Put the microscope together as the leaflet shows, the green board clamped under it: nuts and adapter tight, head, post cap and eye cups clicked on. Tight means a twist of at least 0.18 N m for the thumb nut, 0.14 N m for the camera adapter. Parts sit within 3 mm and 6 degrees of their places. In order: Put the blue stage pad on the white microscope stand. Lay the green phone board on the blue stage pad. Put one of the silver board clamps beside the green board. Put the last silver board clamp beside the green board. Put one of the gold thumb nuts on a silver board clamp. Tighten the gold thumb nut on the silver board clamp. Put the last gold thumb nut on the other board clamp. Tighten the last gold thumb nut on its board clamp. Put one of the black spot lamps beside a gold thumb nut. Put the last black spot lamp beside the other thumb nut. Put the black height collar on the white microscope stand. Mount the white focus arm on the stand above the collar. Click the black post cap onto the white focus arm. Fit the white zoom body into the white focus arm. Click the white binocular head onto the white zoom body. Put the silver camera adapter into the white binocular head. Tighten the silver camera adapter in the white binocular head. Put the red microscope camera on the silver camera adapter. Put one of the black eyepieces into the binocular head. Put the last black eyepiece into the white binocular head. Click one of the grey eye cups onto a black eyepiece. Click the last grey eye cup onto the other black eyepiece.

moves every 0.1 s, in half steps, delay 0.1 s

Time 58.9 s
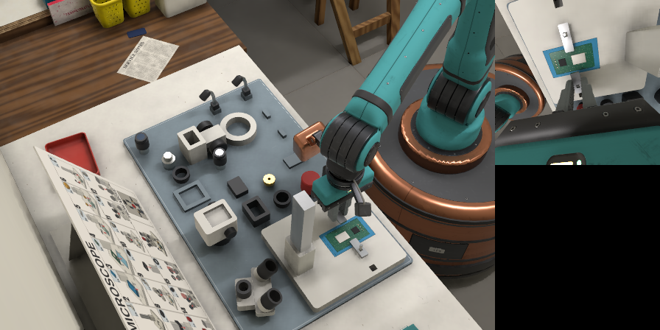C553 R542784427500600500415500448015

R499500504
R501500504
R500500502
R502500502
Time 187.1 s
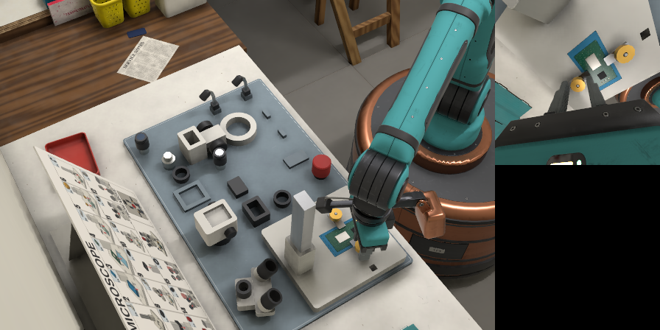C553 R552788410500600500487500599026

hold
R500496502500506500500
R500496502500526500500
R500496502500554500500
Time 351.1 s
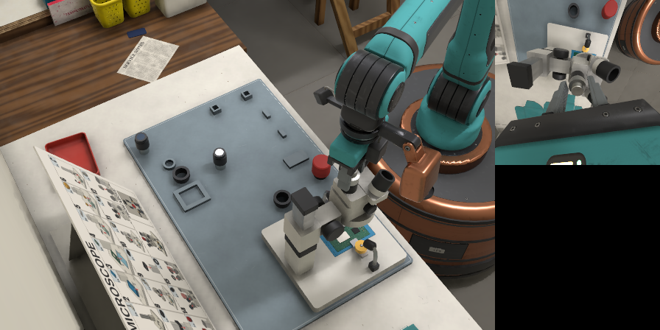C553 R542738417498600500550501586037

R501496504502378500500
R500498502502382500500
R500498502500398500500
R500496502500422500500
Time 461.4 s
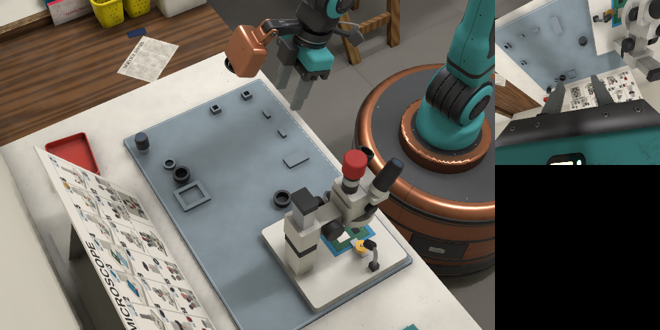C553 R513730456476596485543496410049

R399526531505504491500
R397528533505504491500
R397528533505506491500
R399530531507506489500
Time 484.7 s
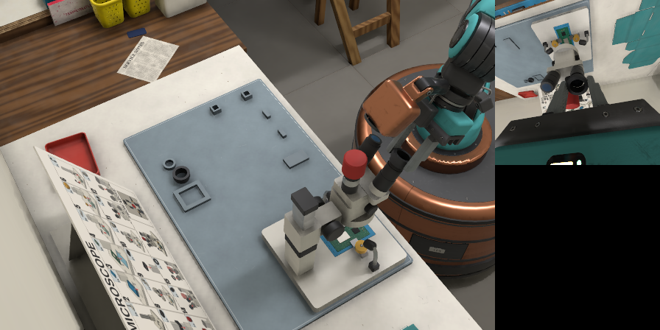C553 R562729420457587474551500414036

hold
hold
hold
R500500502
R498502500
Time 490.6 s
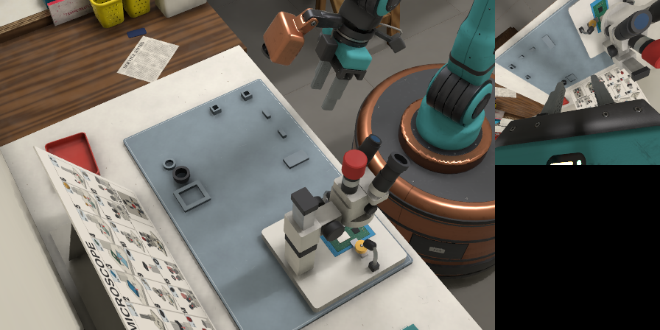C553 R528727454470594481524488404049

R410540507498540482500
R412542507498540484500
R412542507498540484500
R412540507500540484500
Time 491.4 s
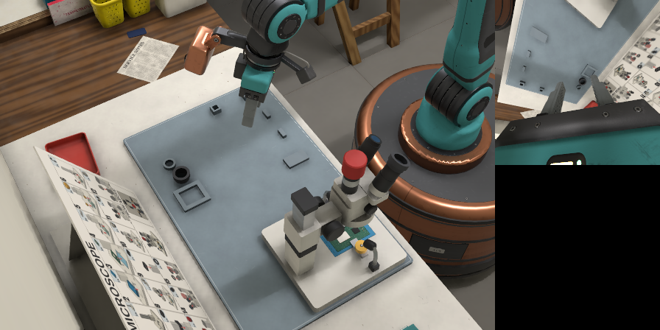C553 R497742456484598490473486405049

R414540509502542486500
R408540508504542485500
R404544508504542487500
R406548504504540487500
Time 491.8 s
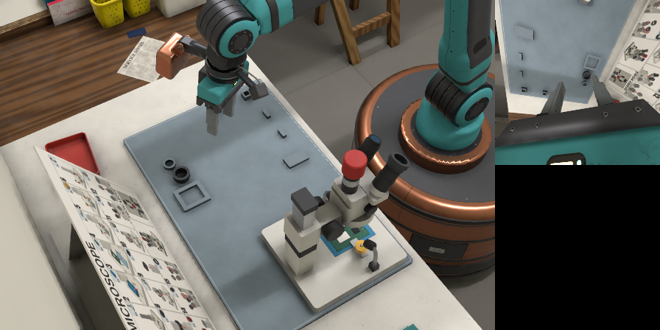C553 R481750458492599494449490415049

R414558505505538489500
R426568505505534489500
R444582505505526493500
R460592501503520496500
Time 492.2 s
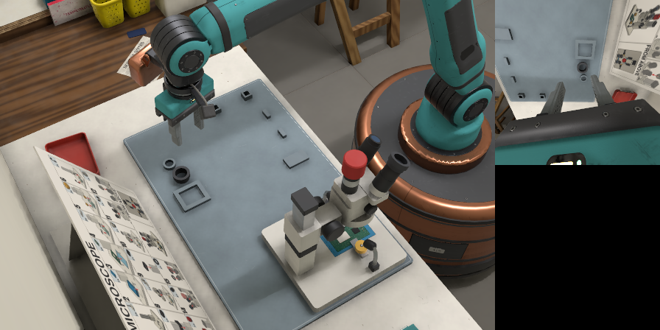C553 R466760458498600498430497429049

R478596501
R492592501
R500580502
R502566502500500500500
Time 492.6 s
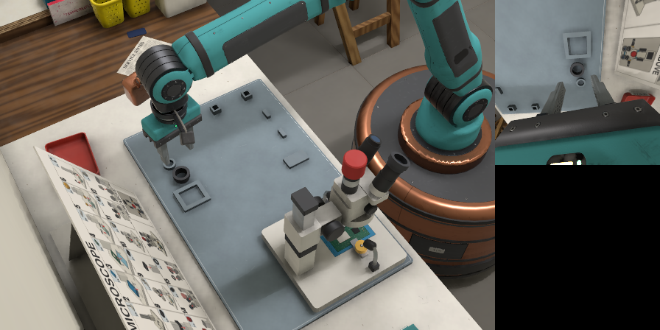C553 R460777458501600500424500435049

R502548502
R502534504
R502518502
hold
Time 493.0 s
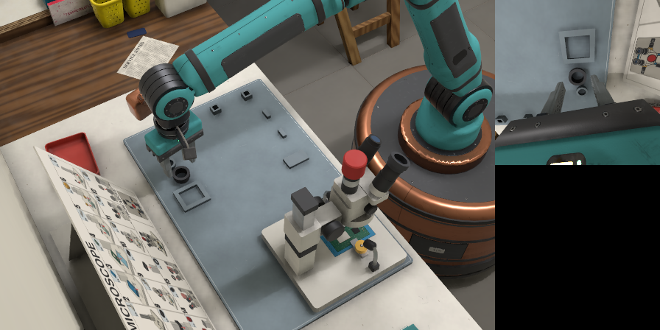C553 R460787459501600500424500435049

hold
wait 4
R504496499
hold
hold
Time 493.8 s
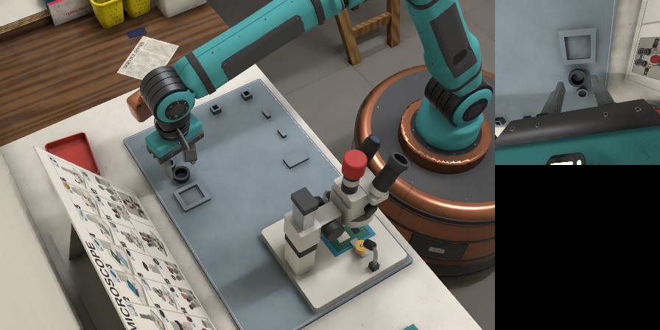C553 R460788459501600500424500435049

hold
R500506500
R500516502500500500503
R500526502
R500530500
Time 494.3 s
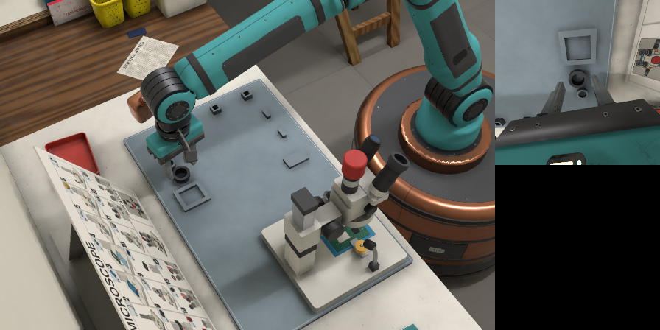C553 R460789459501600500424500435049

R500526498500500500495
R500520498
hold
hold
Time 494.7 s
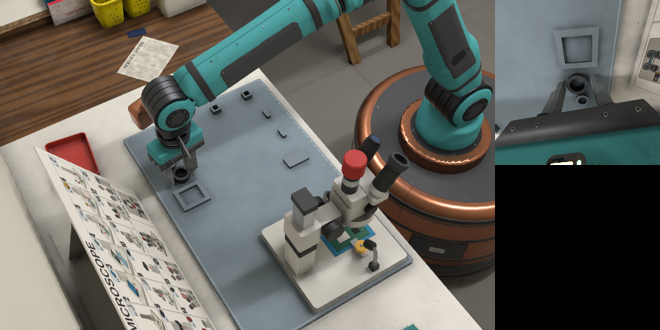C553 R460794458501600500424501435047

hold
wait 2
R502498502500500502460
R502498502500500502460
R502498500500500500460
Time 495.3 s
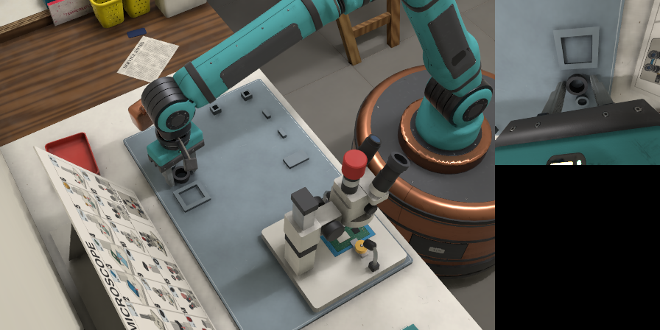C553 R460795458501600500424500435039

hold
hold
hold
R502484502
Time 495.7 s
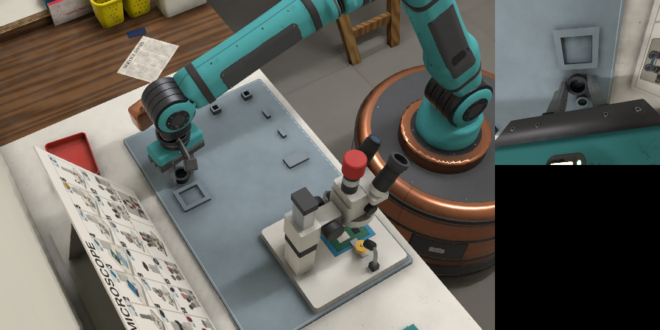C553 R460795458501600500424501435037

R502468502
R500446502
R500430500
R502414498
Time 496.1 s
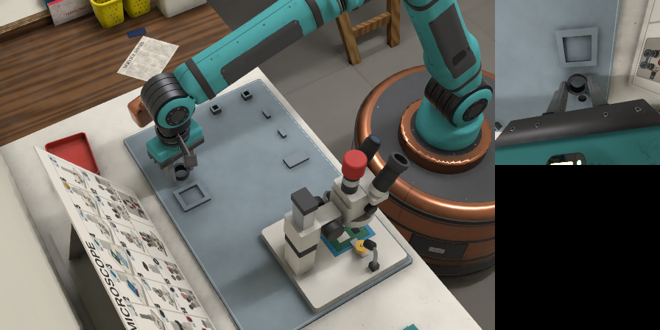C553 R460791458501600500424501435037

R508402499498496502500
R522398499499490504500
R538400501497484506500
R558410499497476506500
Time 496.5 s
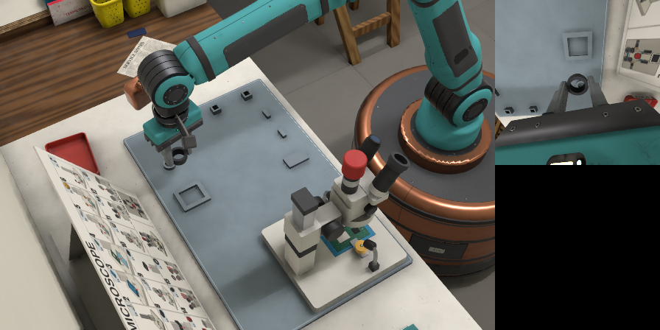C553 R461775458500600499425499434037

R572418499495468511500
R580430496496462513500
R584440495494460515500
R586448493496458515500
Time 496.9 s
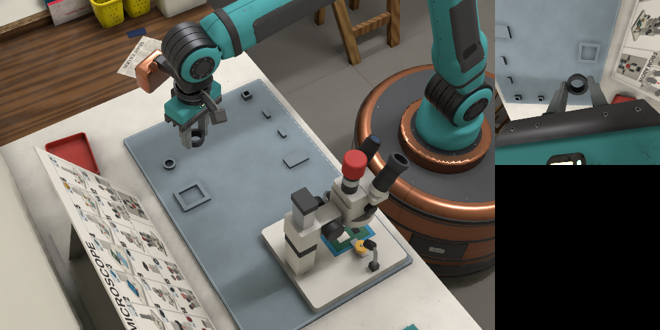C553 R472761458494600497438494422037

R588450495496458515500
R588450495498458514500
R588448497498460514500
R588448497498460516500
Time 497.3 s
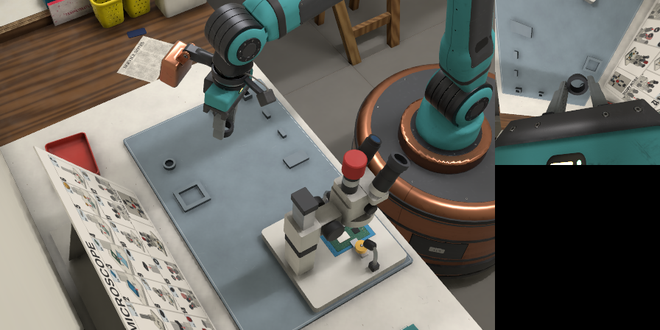C553 R487752457487599492461487409037

R590448497498458516500
R590446495500458518500
R590446495502460518500
R590446495502460518500
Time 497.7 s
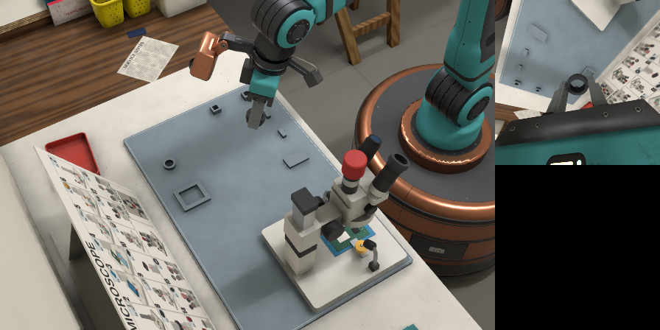C553 R502743456479597487487484402037

R590448495502460518500
R590450495503460520500
R592450494503462520500
R593450490505462520500
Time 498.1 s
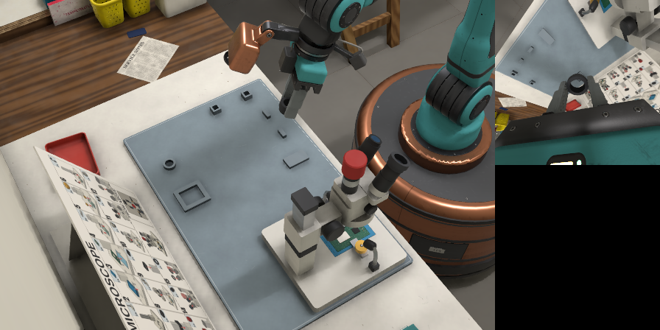C553 R518735455472594483512486402037

R593450486505462520500
R595456474505466520500
R596462464504470518500
R594472448504478516500
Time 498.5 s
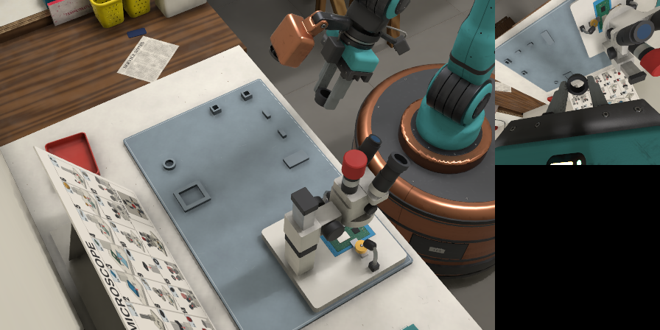C553 R534726453464591479536492407037

R589480436504482514500
R578490430501486510500
R568494433501488508500
R547506446499492506500
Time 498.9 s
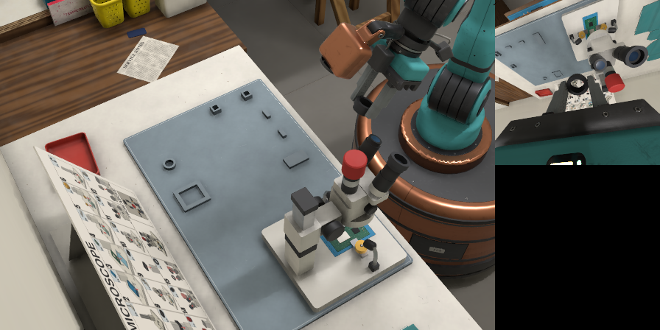C553 R549723442459588476547499412037

R527520460
R507526475500498502500
R496524486
R495514495
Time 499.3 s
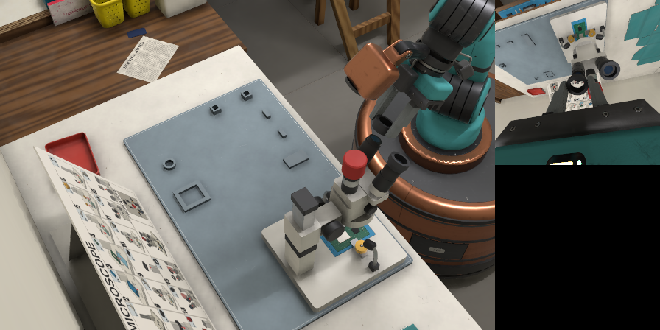C553 R556725434457587475551500414037

R498506500
hold
hold
hold
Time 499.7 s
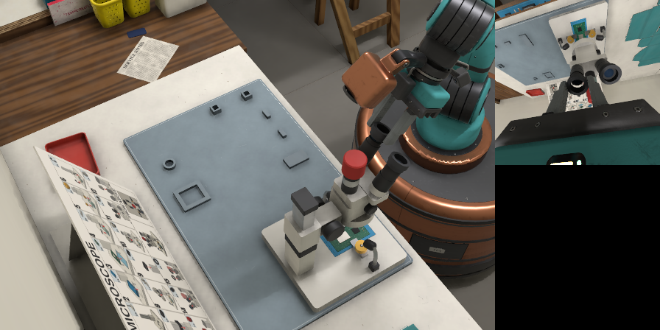C553 R555728433457587475551500414037

hold
hold
R501498504
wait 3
R500500502
R498504502
hold
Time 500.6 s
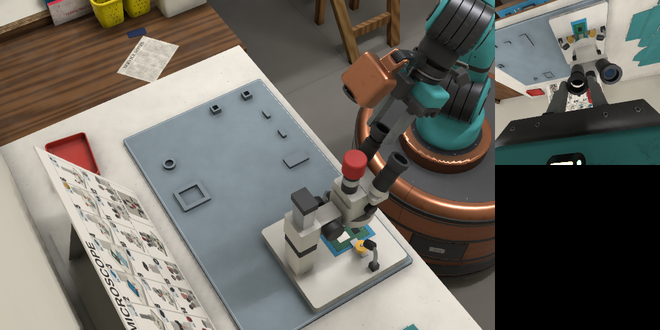C553 R555728433457587475551500414037

hold
hold
R500500502
R500502500
R498504500
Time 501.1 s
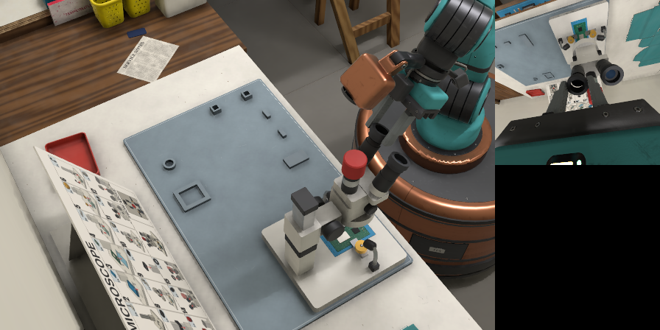C553 R554729433457587475551500414037

R498504500
R498504502
hold
hold
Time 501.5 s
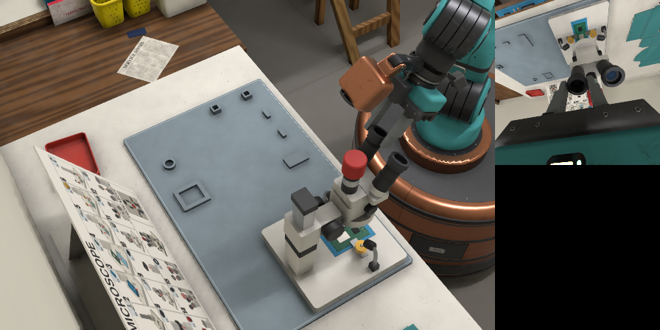C553 R554730433457587475551500414037

hold
R500500500
R498502498
R496504497
R496504499
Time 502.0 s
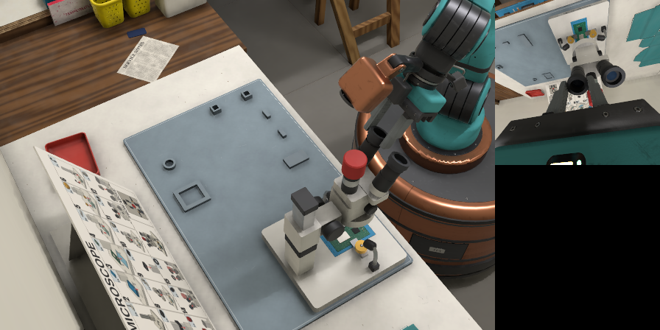C553 R554730433457587475551500414037

R498504500
R498504500
R498506500
hold
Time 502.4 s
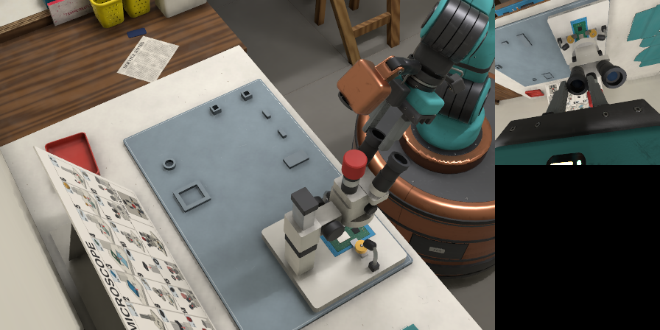C553 R553731432457587475551500414037

hold
R498502500500500500500
R500500502
R502496502
R502494504
hold
R502494504
hold
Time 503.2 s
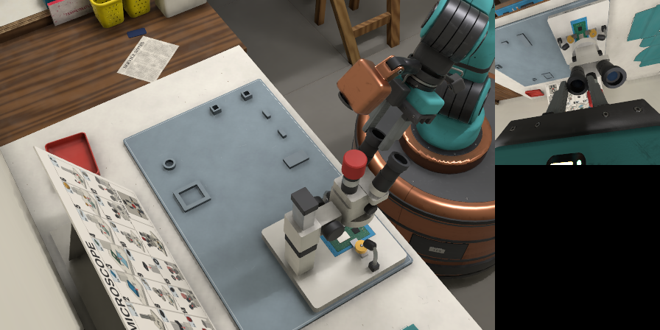C553 R553731432457587475551500414037

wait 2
R500500502
R500502500
R500504500
hold
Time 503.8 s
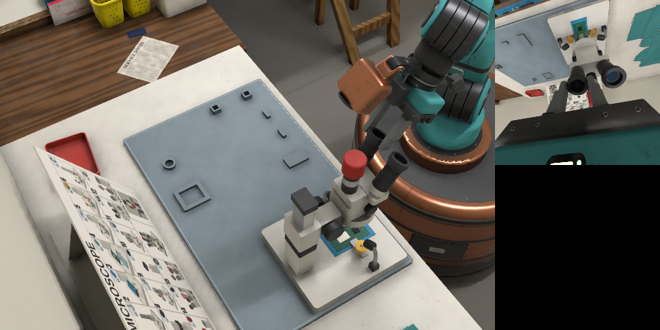C553 R553731432457587475551500414037

R500500502
hold
hold
R500500502500500500514
R500498502500500500510
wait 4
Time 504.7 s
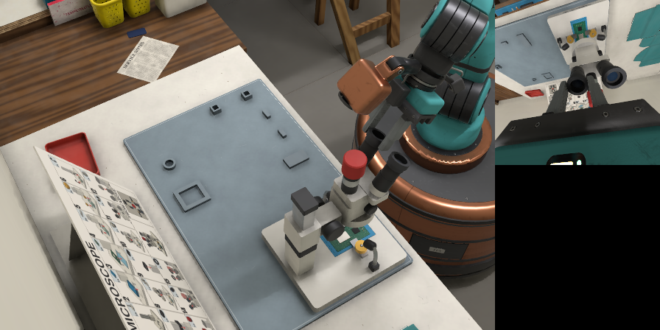C553 R553731432457586475551500414037

hold
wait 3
R506488503
R511476507500500500504
R518462512
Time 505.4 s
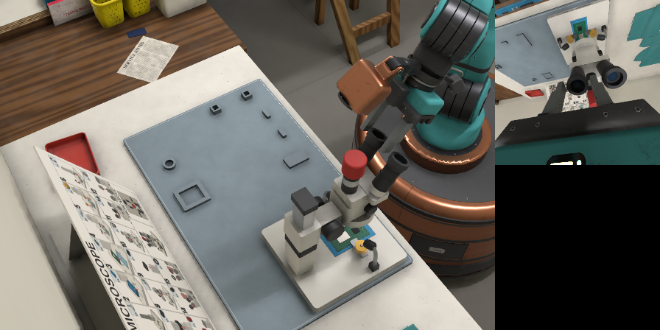C553 R553731432457586475551500414047

R522452517500500500506
R525442525
R526434533500500500512
R525434539
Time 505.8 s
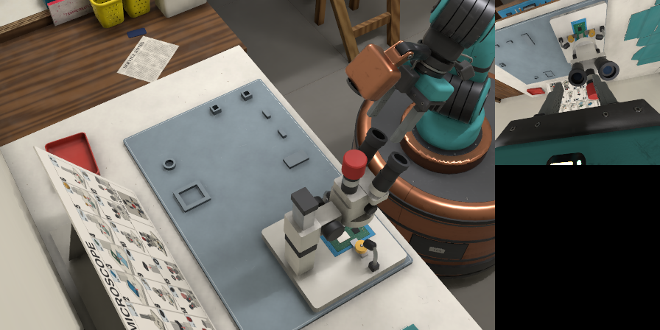C553 R556723435457586475551500414055

R523436541500500500508
R519444540
R514452534500500500504
R509462525
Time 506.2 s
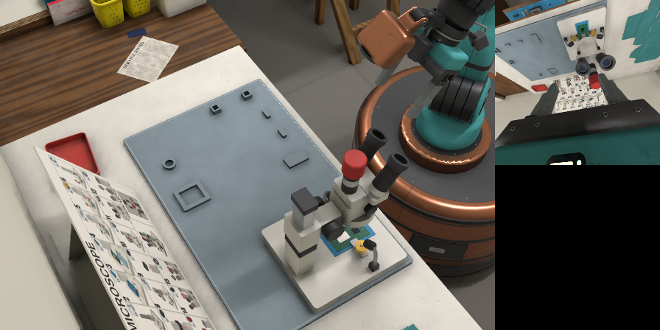C553 R560713441457586475551500414075

R508470517
R505482511
hold
hold
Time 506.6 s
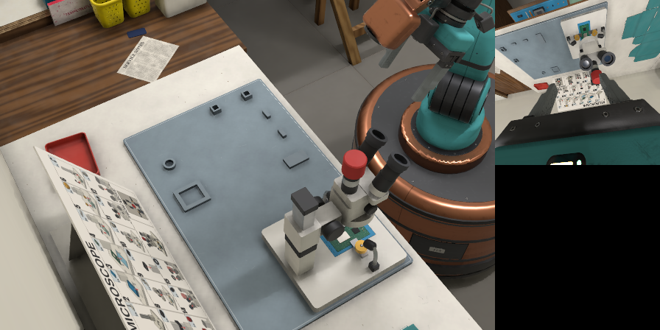C553 R562707445457587475551500414079

hold
hold
hold
hold
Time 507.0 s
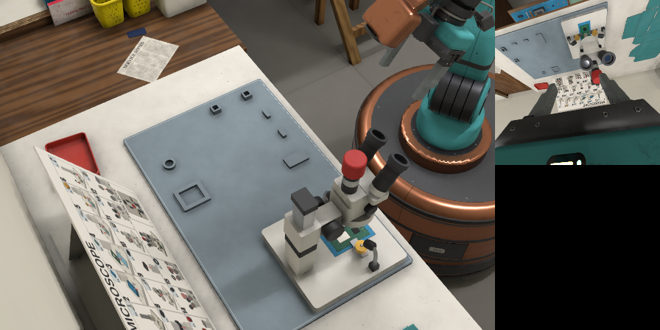C553 R562707445457587475551500414079

hold
hold
hold
hold
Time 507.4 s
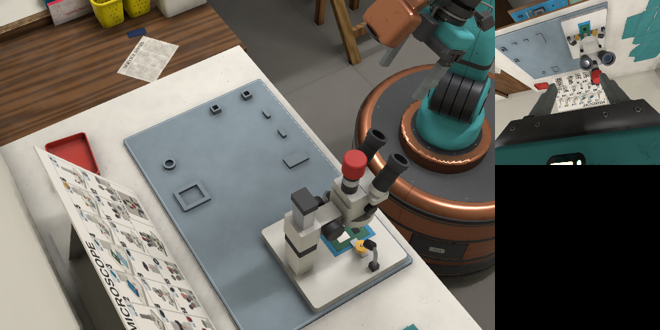C553 R562707445457587475551500414079

done
